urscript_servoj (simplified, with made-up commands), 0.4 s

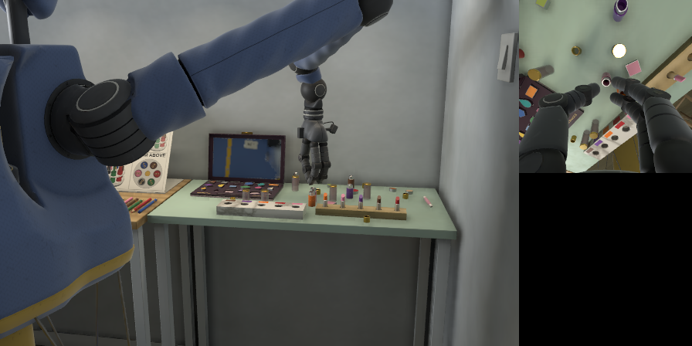R joints 125 40 -131 103 -68 22 -87, 774 -317 82, 0 1 -100, -59 -81 -1, 17, tips 0 -21 177, 15 19 178, -15 19 178. Torso joints 487. Base. Camera -599 -966 459, 83 51 -24, 52 -86 -1
servoj([2.1882, 0.7067, -2.2867, 1.7984, -1.1856, 0.3794, -1.5127])
rq_move(226)
set_thumb([0.000, -0.021, 0.177])
set_index([0.015, 0.019, 0.178])
set_middle([-0.015, 0.019, 0.178])
set_torso([0.487])
set_base([0.000, 0.000, 0.0000])

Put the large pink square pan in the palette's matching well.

servoj([2.1955, 0.8094, -2.2940, 1.7996, -1.2310, 0.3508, -2.0794])
set_base([0.000, 0.000, -0.0003])
